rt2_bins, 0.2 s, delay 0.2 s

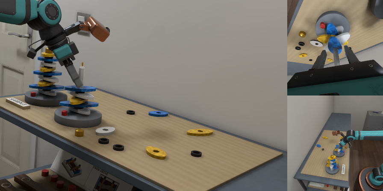R 594 84 141, 49 -13 -86, 25 97 0, 58. Base. Camera 61 -1079 417, 55 80 -23, 84 -54 11

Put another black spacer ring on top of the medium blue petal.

0 104 111 126 129 130 129 169 128 128 128
